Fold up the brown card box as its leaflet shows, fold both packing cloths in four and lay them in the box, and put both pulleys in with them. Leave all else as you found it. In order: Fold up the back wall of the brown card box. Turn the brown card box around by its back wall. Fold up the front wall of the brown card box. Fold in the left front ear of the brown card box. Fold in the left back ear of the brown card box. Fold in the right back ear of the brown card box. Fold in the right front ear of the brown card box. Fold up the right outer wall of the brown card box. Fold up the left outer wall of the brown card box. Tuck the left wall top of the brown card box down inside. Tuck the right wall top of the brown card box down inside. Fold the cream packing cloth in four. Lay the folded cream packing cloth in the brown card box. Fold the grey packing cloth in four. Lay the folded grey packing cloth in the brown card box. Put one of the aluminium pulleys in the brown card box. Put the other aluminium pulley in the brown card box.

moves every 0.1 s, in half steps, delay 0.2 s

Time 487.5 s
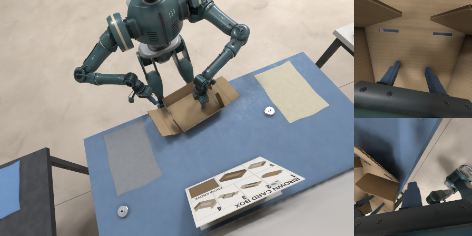C564 R440740397536591482418541541000e346699422 L509747394500600500536500407059e560673445

R499484508516506528500
R499484504514504526500
R500490502508502517500
R500496500
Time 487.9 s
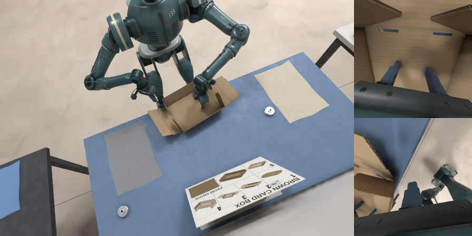C564 R440737399519598490414522546000e359707413 L509747394500600500536500407059e560673445

hold
hold
R500502500500500500540 L499504504500502500460
R500500500500500500540 L498492502500502500460
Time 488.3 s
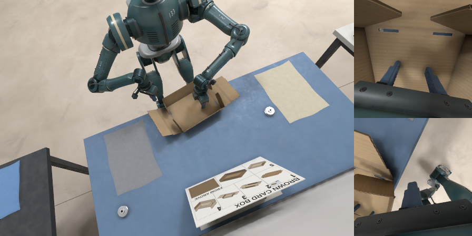C564 R440737399517598491414519547000e360707412 L509747394500600500536500407059e560673445

R500492498502504502540e504490487 L500474500500500500460
R500484498503508504540e509484479 L502454498500500500460
R500476498503514508540e516482470 L504442499500500500460
R500470498504518512540e523478463 L506432501498500500467
